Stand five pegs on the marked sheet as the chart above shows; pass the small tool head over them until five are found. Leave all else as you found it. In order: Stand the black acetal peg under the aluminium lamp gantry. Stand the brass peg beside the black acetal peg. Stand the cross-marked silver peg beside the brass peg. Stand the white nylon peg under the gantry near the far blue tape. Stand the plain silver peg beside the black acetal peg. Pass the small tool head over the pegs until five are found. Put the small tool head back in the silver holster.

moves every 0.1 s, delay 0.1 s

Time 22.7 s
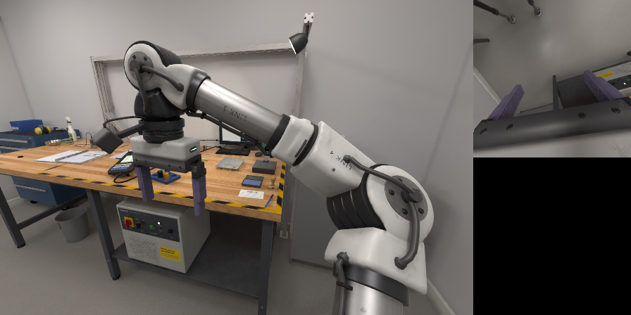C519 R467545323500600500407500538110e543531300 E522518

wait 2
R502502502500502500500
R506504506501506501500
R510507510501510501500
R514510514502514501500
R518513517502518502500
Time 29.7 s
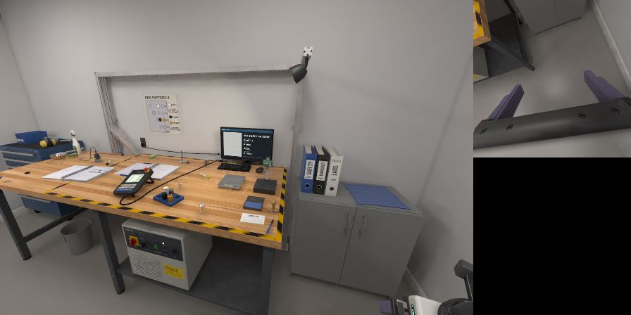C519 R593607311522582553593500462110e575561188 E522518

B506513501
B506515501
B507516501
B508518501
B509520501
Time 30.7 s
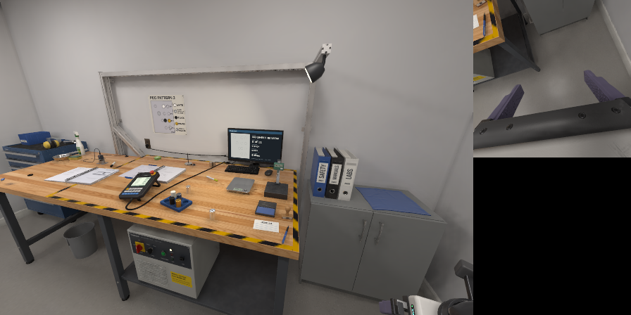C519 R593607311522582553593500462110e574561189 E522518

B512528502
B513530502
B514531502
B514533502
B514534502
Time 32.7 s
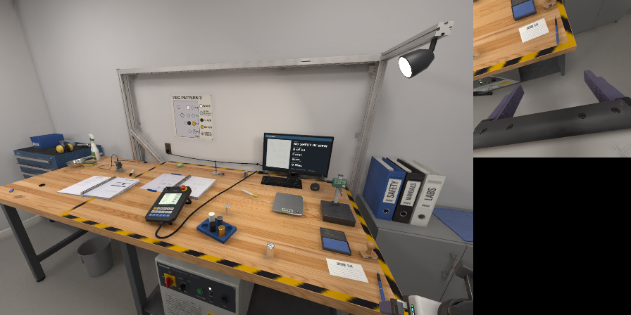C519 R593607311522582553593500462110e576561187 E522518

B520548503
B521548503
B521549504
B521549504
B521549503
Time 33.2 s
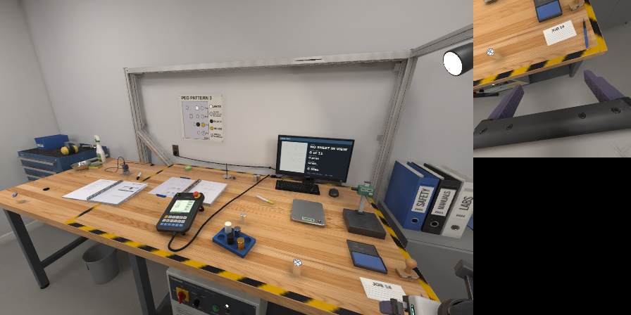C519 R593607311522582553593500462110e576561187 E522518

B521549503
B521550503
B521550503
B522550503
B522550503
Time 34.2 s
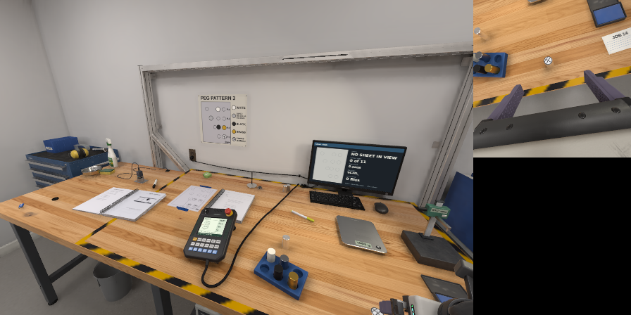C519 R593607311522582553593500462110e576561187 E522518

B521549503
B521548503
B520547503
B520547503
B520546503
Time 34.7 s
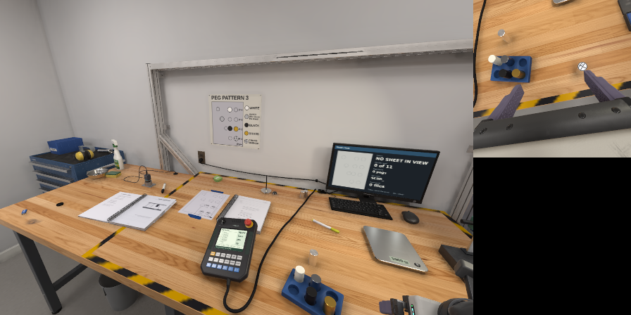C519 R593607311522582553593500462110e576561187 E522518

B520546503
B519545503
B519544503
B519543503
B518542503
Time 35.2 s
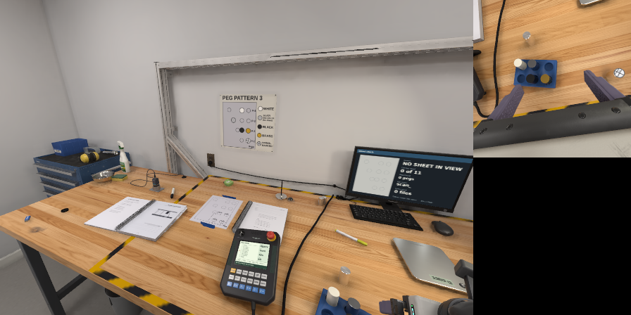C519 R593607311522582553593500462110e575561189 E522518

B518542503
B517541502
B517540502
B517538502
B516537503
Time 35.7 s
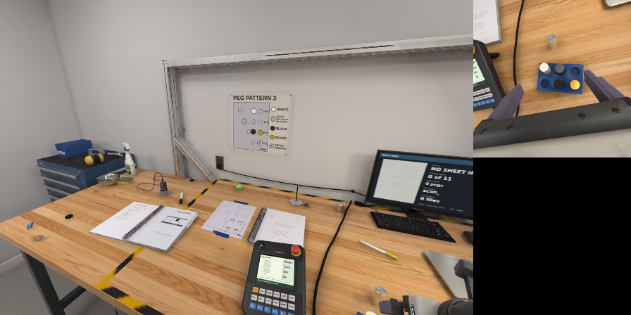C519 R593607311522582553593500462110e576561187 E522518

B516536503
B515535503
B515534502
B514533502
B513532502
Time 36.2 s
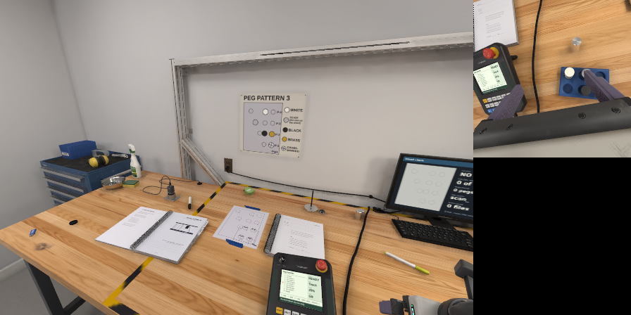C519 R593607311522582553593500462110e575561189 E522518

B513530502
B512529502
B512527502
B511526501
B511524501
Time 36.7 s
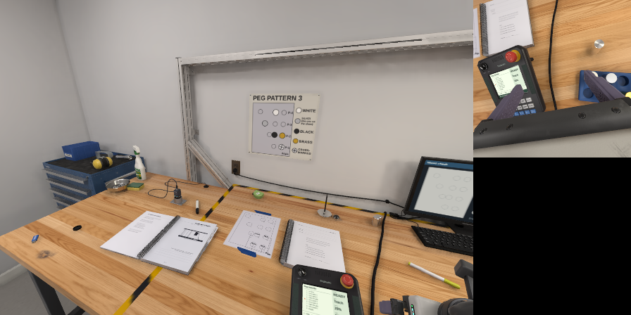C519 R593607311522582553593500462110e576561188 E522518

B510523501
B509521502
B508520502
B508518501
B507517501
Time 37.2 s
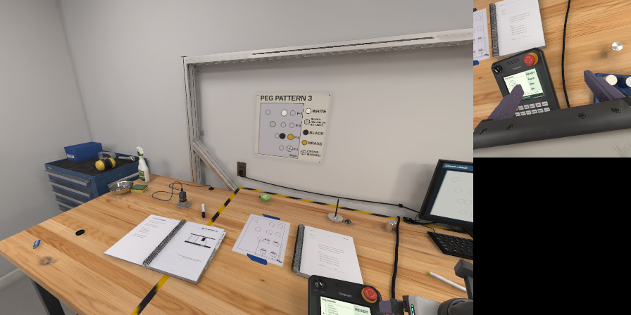C519 R593607311522582553593500462110e575561188 E522518

B507515501
B506513501
B505512501
B504510501
B504508500
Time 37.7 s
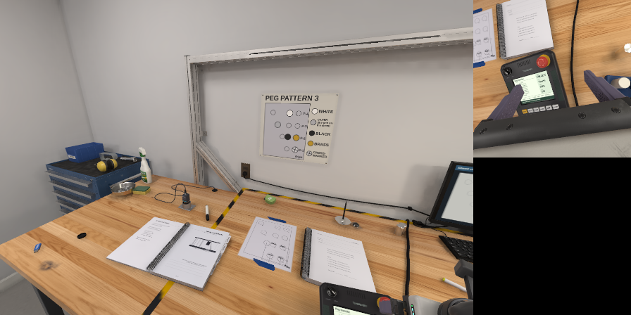C519 R593607311522582553593500462110e575561188 E522518

B503507500
B502505500
B501503501
hold
hold
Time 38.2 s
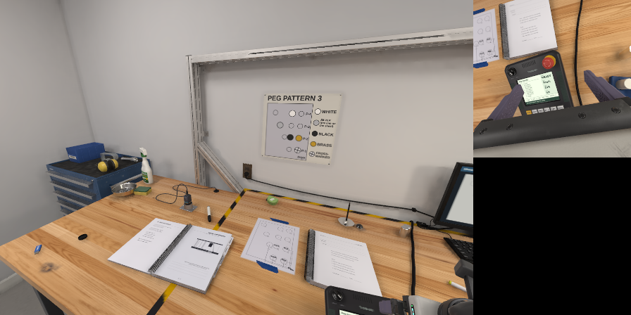C519 R593607311522582553593500462110e575561189 E522518

hold
E488504
E462513
E428524
E397535
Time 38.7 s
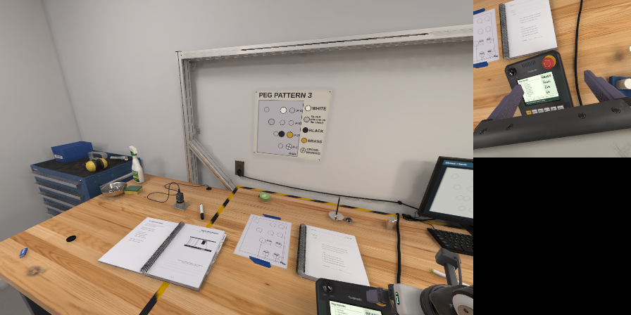C520 R586606318518582555595500469110e577561195 E518520

E381540
E383540
E404533
E439521
hold
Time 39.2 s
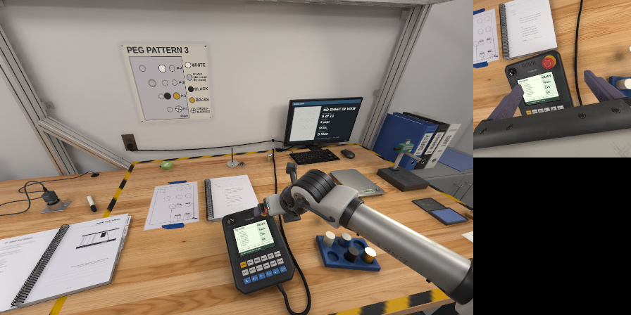C530 R528602351488582556598500520110e581556239 E488530

hold
hold
hold
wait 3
Re503513503
Re506527506
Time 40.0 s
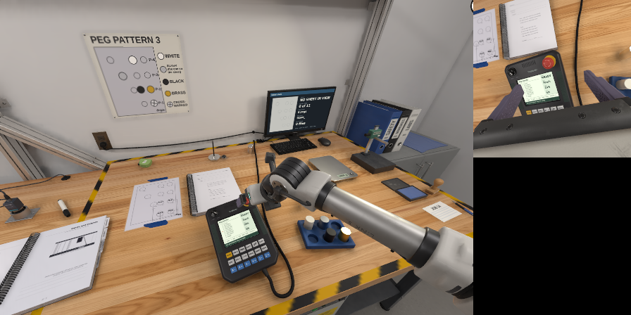C532 R514601354482582555595500531110e579555249 E482532

Re506534509
Re505534509
R500499501e503534511
R504500500500502500460e502528506
R511502499500505500460
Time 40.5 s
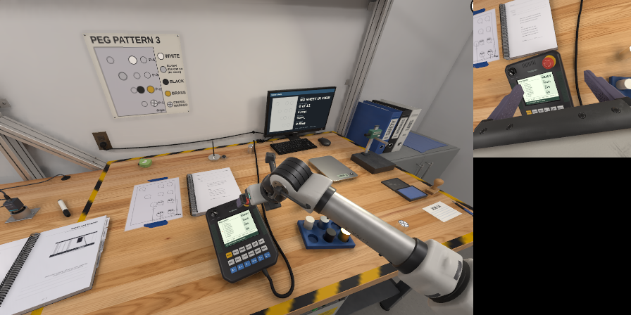C532 R514601354482582554595500531110e581571253 E482532

R521505498500509500460
R530506498500513500500
R538507497500516500460
R543508496500519500464
R545508496500520500500
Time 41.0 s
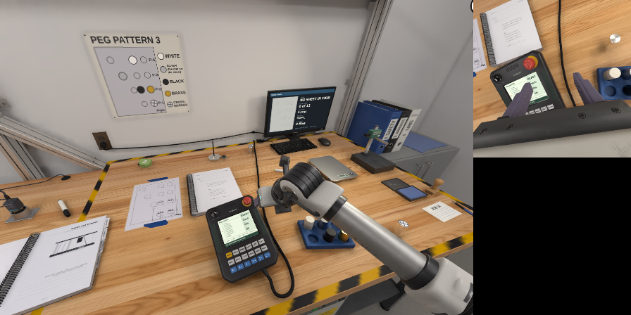C532 R526603353492582557599500514070e582575247 E482532

R545509496500520500500
R545509496500520499500
R545509495500520499500
R545508495500520500500
R546508495500520500500
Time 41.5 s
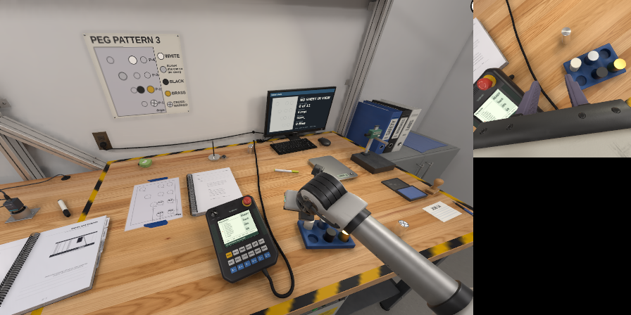C532 R550608350513582556598500478045e582576237 E482532

R545509495499520500500e499542503
R546511495499520500500e498555507
R542518495500519500500e496546504
R536523496500516499500e494537502
R524526496500511500500e493535501
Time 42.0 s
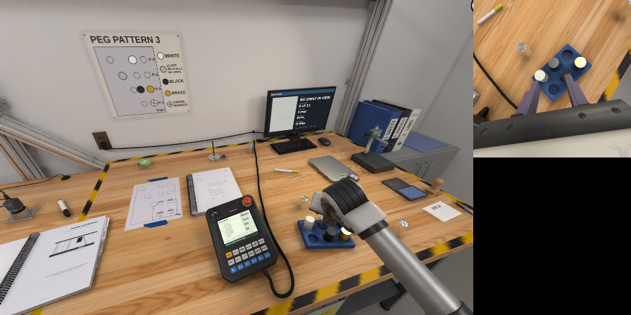C532 R573613347531582548584500446045e581592236 E482532

R511524499500505500500e493530501
R503516500e495520500
R500507500e497510501
R500501500e499504501
hold
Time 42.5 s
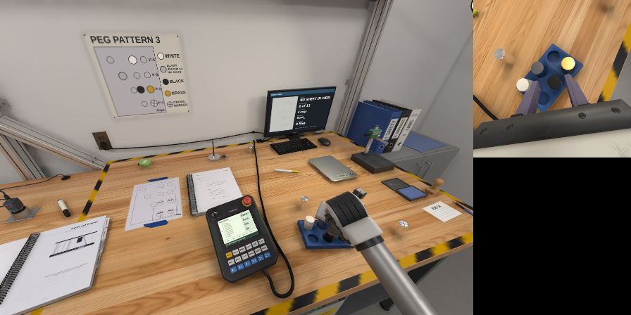C532 R580623346535582545578500438045e578605236 E482532

hold
R501509502
R502518504
R502527505e494517500
R502529503e491524500
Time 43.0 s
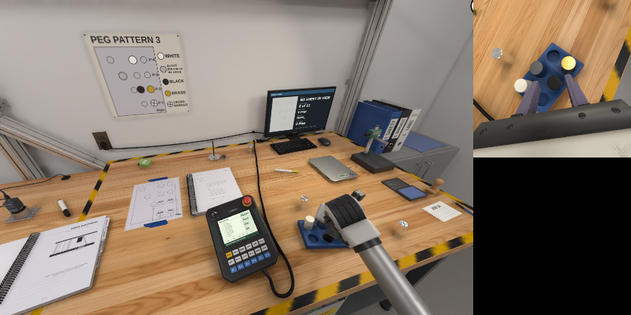C532 R580626347535582545578500438045e578607236 E482532

R501526502500501500500e489528500
R501519501500501499460e490523501
R500511500500500499460e493515500
R500505499500500500460e495511500
Re497506501
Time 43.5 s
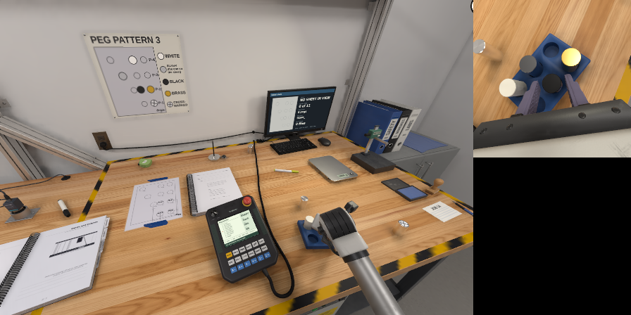C532 R581638348536582544578499437045e573618237 E482532

R500500500500500500466
hold
hold
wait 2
R500491500
R500481500
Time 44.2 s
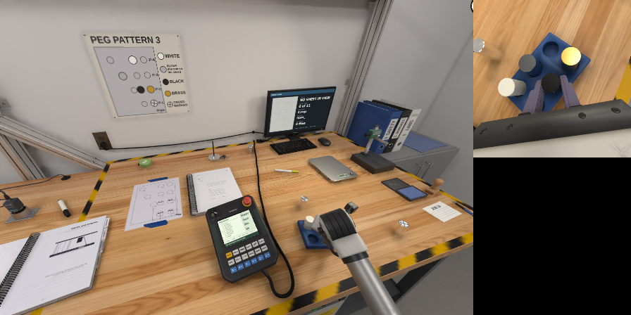C532 R581638348536582545578500438030e572620237 E482532

R500468500
R499460500
R493452501
R485451504500499500500
R471459508500498500500
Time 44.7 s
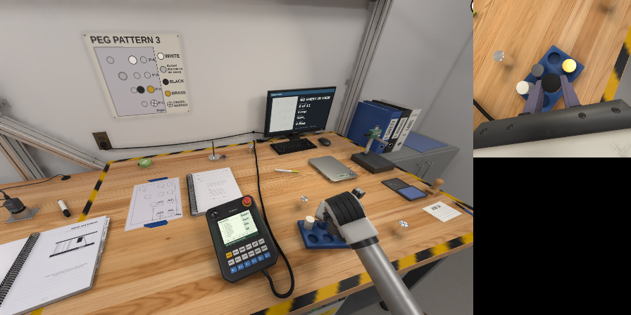C532 R579621348536582545578500438030e576611241 E482532

R458469511500497500500e507470527
R450478513500497500500e507463527
R448482514500497500500e506455527
R447484514500497500500e502461531
R447483514499496500500e498458534
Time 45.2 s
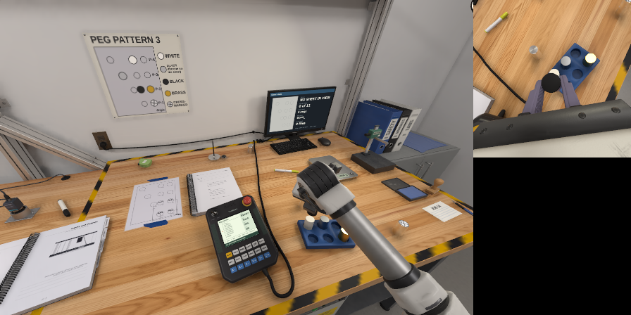C532 R561606353534582546580500441030e580593254 E482532

R447484514499496501500e494460536
R447485514500497501500e491458535
R447488514500497501500e486467539
R446490514500496500500e482466539
R445493514500496500500e479465538
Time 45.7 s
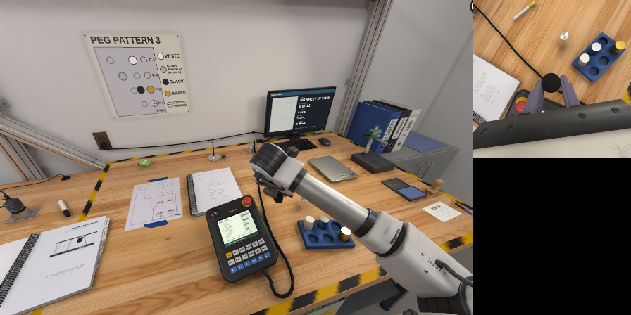C532 R534598361532582548583500445030e577573273 E482532

R445495514500496500500e475473540
R445498514500497500500
R445500515500497500500
R445502515500496500500
R445503514500496501500
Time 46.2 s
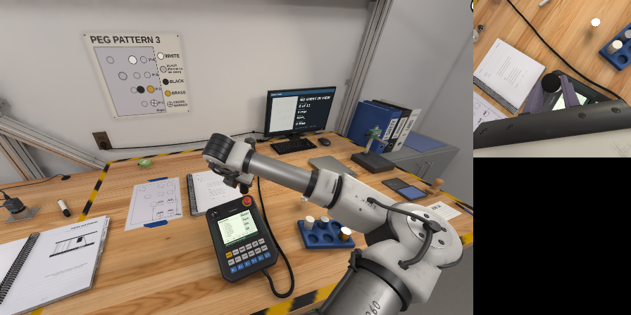C532 R505595368529582550587499450030e563561295 E482532

R446507514500496501500
R446510514500497500500
R446512514500497500500
R445512514500496500500
R446512514500496500500
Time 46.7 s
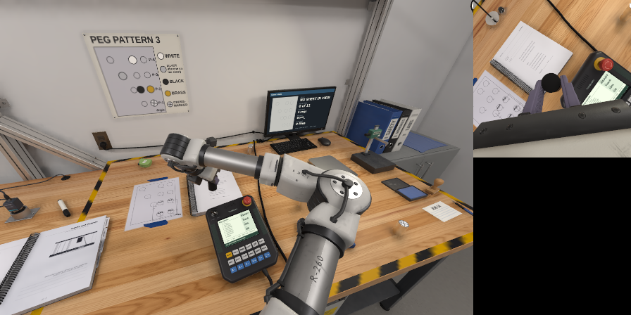C532 R474599377526582551590499456030e543560314 E482532

R446512514500496500500
R446512514500497500500
R446513514500497500500
R446513514501496501500
R446513514501496501500
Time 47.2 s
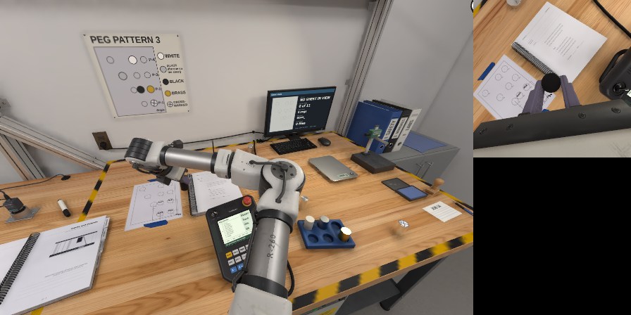C532 R446605384523582552592499461030e519562327 E482532

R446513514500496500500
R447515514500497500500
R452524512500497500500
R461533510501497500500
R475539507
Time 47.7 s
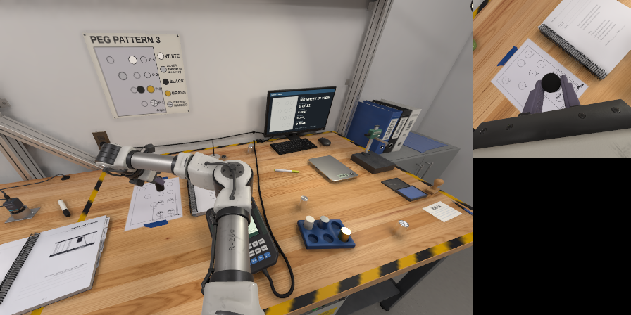C532 R419613391520582553594499466030e493567332 E482532

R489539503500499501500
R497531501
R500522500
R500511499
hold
